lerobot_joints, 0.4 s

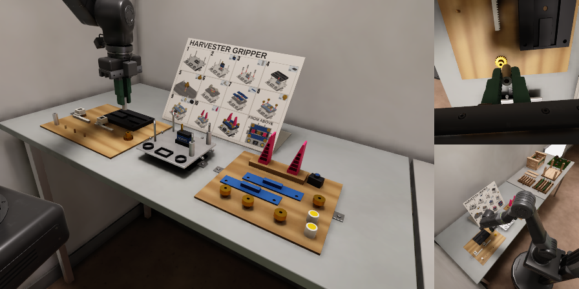R joints -7 38 92 0 50 -70, 532 -4 115, 0 0 -100, 98 -22 0, 13. Torso joints 485. Base. Camera -116 -477 399, 85 24 -47, 31 -95 7
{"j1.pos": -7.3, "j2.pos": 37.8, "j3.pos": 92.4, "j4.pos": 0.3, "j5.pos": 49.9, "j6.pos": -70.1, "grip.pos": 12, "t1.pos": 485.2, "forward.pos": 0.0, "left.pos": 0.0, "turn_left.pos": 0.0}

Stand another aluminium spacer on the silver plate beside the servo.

{"j1.pos": 3.7, "j2.pos": 38.9, "j3.pos": 86.3, "j4.pos": -0.1, "j5.pos": 54.8, "j6.pos": -80.9, "grip.pos": 0, "t1.pos": 485.2, "forward.pos": 0.1, "left.pos": 0.0, "turn_left.pos": 0.0}
